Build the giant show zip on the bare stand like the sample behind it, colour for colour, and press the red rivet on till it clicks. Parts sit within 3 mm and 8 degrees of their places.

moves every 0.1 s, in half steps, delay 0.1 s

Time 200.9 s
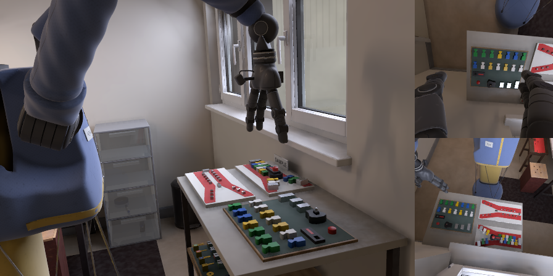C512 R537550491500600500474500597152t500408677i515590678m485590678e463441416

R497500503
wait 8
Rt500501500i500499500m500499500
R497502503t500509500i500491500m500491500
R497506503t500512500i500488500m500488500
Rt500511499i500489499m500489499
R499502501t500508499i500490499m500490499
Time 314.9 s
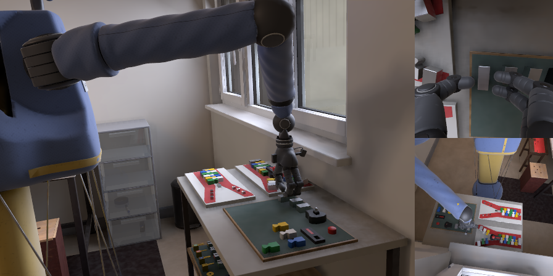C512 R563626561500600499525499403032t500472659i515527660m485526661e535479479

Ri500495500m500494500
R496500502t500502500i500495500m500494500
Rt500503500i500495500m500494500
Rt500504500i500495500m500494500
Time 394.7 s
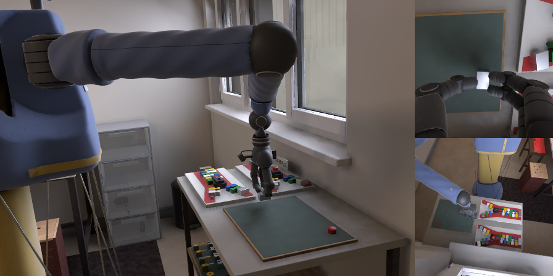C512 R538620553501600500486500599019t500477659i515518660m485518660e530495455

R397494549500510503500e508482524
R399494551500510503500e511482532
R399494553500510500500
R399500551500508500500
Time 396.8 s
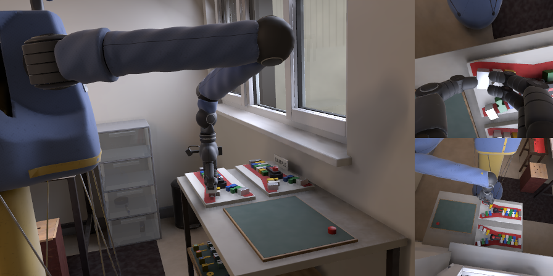C512 R495618573499600500501500600019t500477659i515518660m485518660e536490487

R497508503500500497500
R496512502
R496512502500500497500
R496510502500500497500
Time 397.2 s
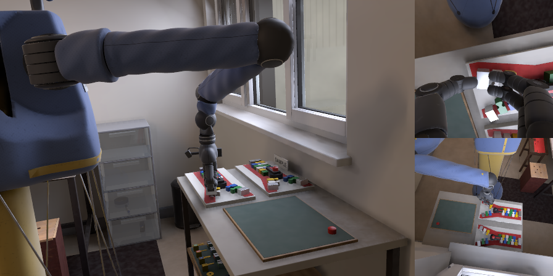C512 R495620573500600500501500600019t500477659i515518660m485518660e536491488

R497510503m500496499
R499512501
R497512500
R497512500
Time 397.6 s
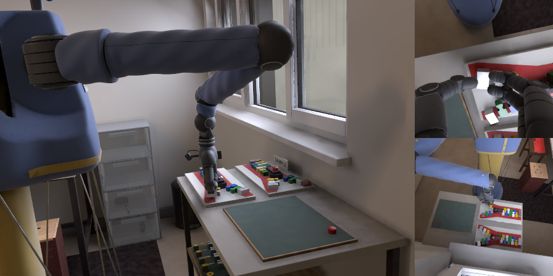C512 R495622573501600500501500600018t500477659i515518660m485518660e537493489

R496512502
R496512502
hold
hold
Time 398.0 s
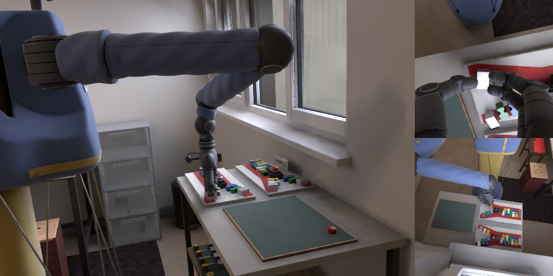C512 R495625573501600500501500600018t500477659i515518660m485518660e537495489

hold
R499502501t500504498i500496498m500497499
Rt500501500i500499500m500499500
Rt500499500i500501500m500501500
Rt500497500i500503500m500503500
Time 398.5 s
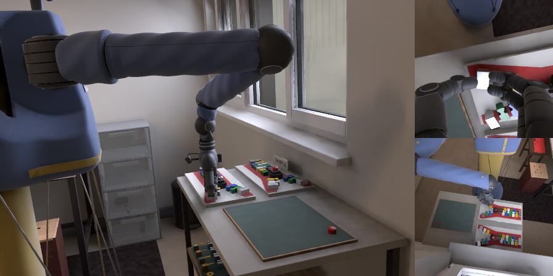C512 R495625573501600500501500600019t500477659i515518661m485518661e537495489

R497496503t500496500i500505500m500505500
R499492501t500493500i500509500m500509500
R507488493t500496500
R518486481
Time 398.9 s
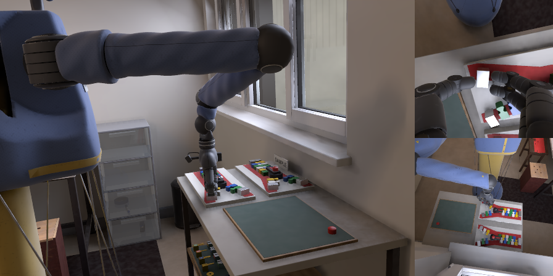C512 R495624573501600500501500600031t500471659i515525660m485525661e537495489

R544486459e488482401
R568490438e481482373
R581494425e472488360
R583498422e468492364
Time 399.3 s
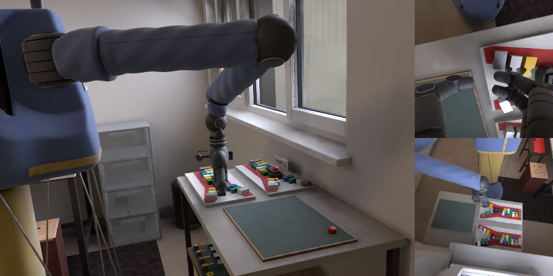C512 R507621562501600500501500600035t500470659i515528661m485528661e535491476

R583498425
R585496426
R582504423
R583502425e459498397
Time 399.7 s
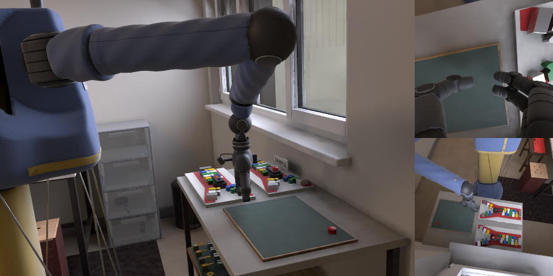C512 R526621545501600500501500600035t500470659i515528661m485528661e530488454

R583502425e461496412
R583502425e463500422
R583504425500502500500e463504425
R583506425
